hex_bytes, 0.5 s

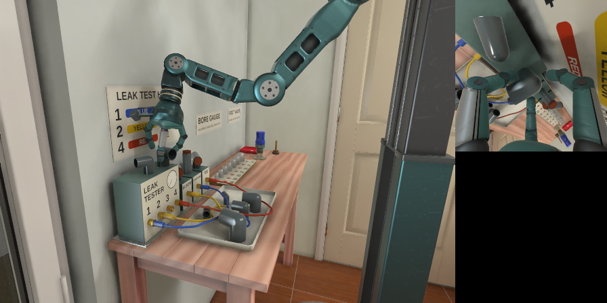R -195 186 769, -24 93 29, -6 -31 95, 60, tips 0 -38 153, 33 19 152, -33 19 152. Base. Camera 1211, 0 24 97, 100 -1 0

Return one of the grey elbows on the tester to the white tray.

7E87E28AC8008008009E68008288007E67F28018177EC801800800800
